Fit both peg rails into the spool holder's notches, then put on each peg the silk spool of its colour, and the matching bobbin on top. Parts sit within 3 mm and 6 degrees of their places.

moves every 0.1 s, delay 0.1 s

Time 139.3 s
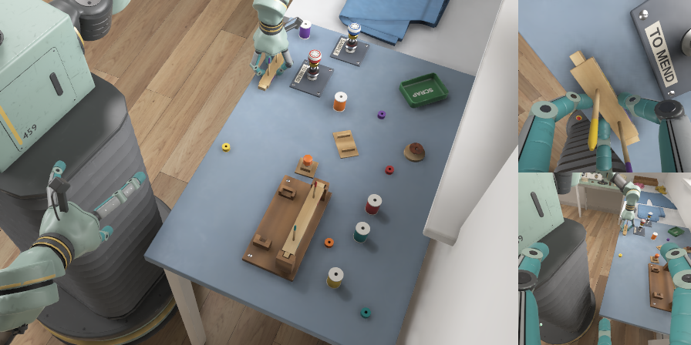C558 R435708370520545587584539461142t500418647i571541647m429541647e378734305 L509791518500600500591500459034t500527646i520487645m480487645e458702556

L499481498500503500500e497501503
L499474492500508500500i499505499m501505499e497501502
L499470482500515500500
L500472472500522500500
L500476464501525500500
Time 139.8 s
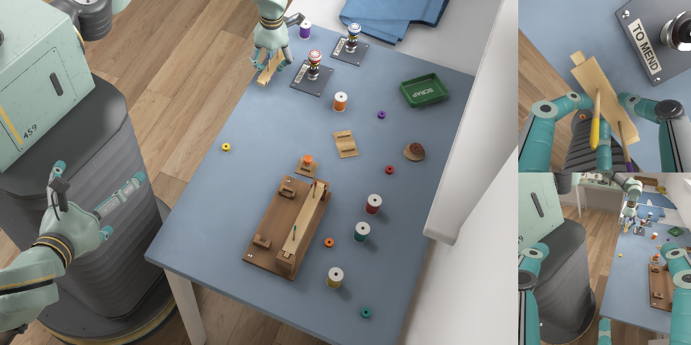C558 R435708370520545587584539461142t500418647i571541647m429541647e378734305 L509784516500600500587500451034t500527647i521487645m480487645e457702557

L500481462501527500500i500505499m500505499
L500484461501527500500
L500487462500527500500
L500488462500526500500
L500490463500526500500
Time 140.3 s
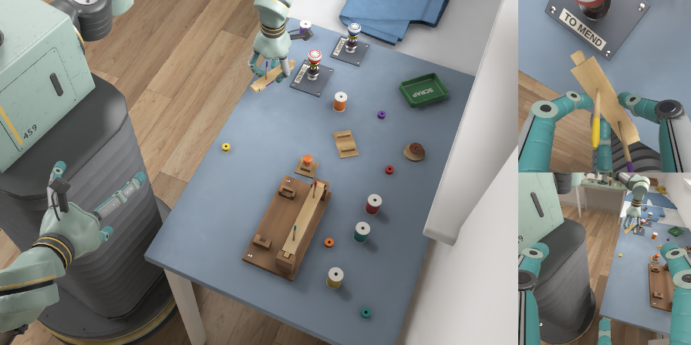C558 R435708370520545587583539461142t500418647i571541647m429541647e378734305 L510778501500600501565501424034t500527647i521488645m480487645e463703553

L500491463500526500500
L500491463500527501500
L500492464500527501500
L500492465501527500500
L500493465500527500500
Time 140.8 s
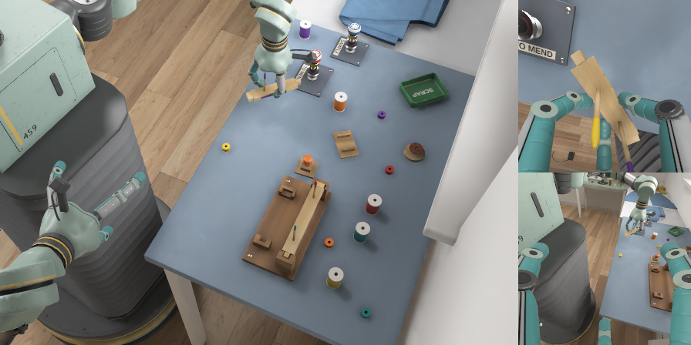C558 R435708370520545587583539461142t500418647i571541647m429541647e378734305 L511775487499600501534501406034t500527647i521488645m480487645e472705546

L500493465500527500500
L500493465500527500500
L500493466500526500500
L500494467501526501500e523500473
L500494467501526501500e523498471
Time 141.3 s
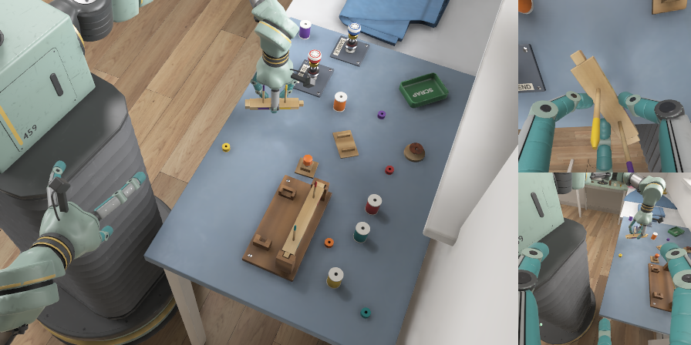C558 R435708370520545587584539461142t500418647i571541647m429541647e378734305 L511773473500600502496502400034t500527647i521488645m480487645e482707536

L500494467501527501500
L500494467500527500500
L499494467500527500500
L499494467500526501500
L500493467500526501500
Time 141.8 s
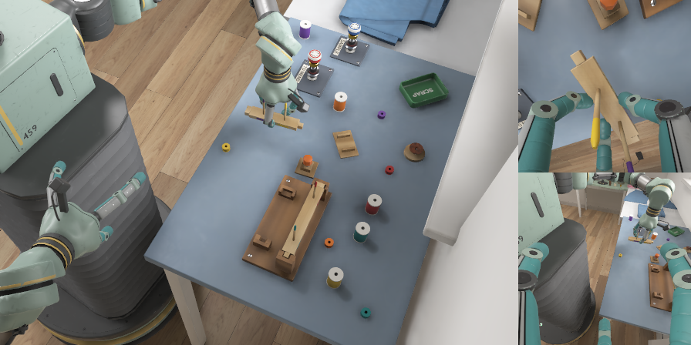C558 R435708370520545587583539461142t500418647i571541647m429541647e378734305 L512771461500600503464502407034t500527647i521488645m480487645e488706527

L500494467500526501500
L500494467500527501500
L500494467500527500500
L500493467500527500500
L500494467500527501500
